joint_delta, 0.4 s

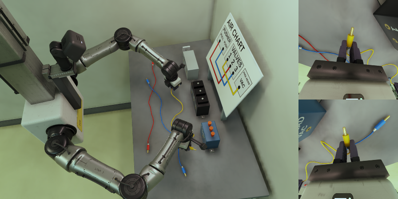R joints 88 43 -91 90 80 -87 83, 598 -264 79, 12 -8 -99, -58 -82 0, 13. L joints 98 22 -108 79 92 -76 83, 629 123 75, 12 7 -99, 46 -89 0, 13. Torso joints 278. Base. Camera 463 -695 1141, 0 58 -81, 98 -17 -12

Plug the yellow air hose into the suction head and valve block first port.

R506457488485508525369488 L485464520466499509336487 T496 B500500500
